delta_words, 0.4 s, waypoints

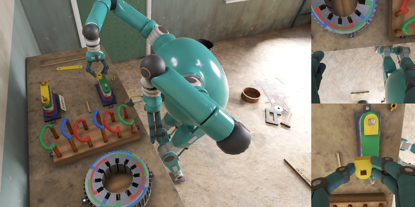R -281 686 916, 0 100 0, 91 0 41, 22, tips 0 -20 145, 12 20 146, -12 19 146. L 2 575 491, 0 100 0, -25 0 97, 126, tips 0 75 145, 12 -74 147, -12 -74 147. Base. Camera 846, 2 70 71, 100 -3 0

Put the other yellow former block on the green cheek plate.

R right 34 down 2 near 32 cw 1 close 15t500515494i500489497m500488496 L right 0
